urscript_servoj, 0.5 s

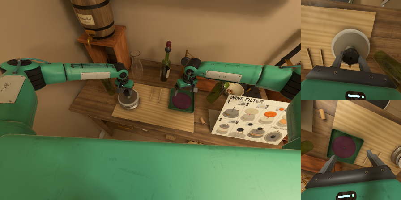R joints 78 39 -101 99 -103 74 42, 570 -183 194, 0 0 -100, -36 93 0, 100. L joints 75 37 -105 90 76 -67 -137, 592 194 134, 0 0 -100, 26 97 0, 47. Torso joints 904. Base. Head 3 58. Camera 125 3 800, 52 3 -85, 5 -100 0
servoj([1.3583, 0.6829, -1.7547, 1.7284, -1.7956, 1.2875, 0.7244]) # right
rq_move(24) # right
servoj([1.3083, 0.6373, -1.8240, 1.5764, 1.3343, -1.1655, -2.3872]) # left
rq_move(145) # left
set_torso([0.904])
set_base([0.000, 0.000, 0.0000])
set_head([0.0533, 1.0136])

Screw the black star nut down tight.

servoj([1.3125, 0.6371, -1.8269, 1.5741, 1.3398, -1.1648, -2.5057]) # left
rq_move(101) # left
set_base([0.000, 0.000, 0.0002])
